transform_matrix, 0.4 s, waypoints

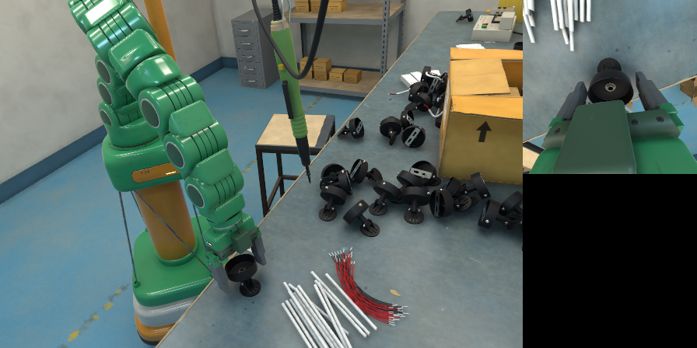R 688 211 35, 13 7 -99, 48 -88 0, 88. Camera 1276 186 663, -82 13 -56, 24 96 -12
matrix: 0.868 0.479 0.133 0.688 0.474 -0.878 0.072 0.211 0.151 0.001 -0.989 0.035; gripper: 0.088

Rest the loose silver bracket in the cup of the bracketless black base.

matrix: 0.867 0.477 0.142 0.659 0.471 -0.879 0.072 0.218 0.159 0.004 -0.987 0.095
